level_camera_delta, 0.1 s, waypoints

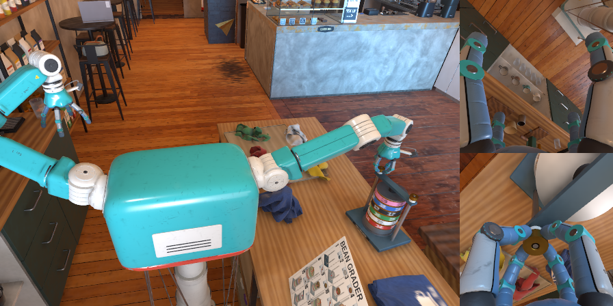R 652 794 993, -1 100 0, -95 -1 -31, 20, tips 0 -17 121, 15 0 121, 0 17 121, -18 0 122. L -563 550 922, 0 100 0, 98 0 20, 126, tips 0 73 123, 73 0 123, 0 -73 123, -73 0 123. Base. Camera 1073, 1 59 81, 100 -2 0

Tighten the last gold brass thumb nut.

R499499504500596500486t500524483i465500470m500464469r539500466 L500500501500500500500 B500500500
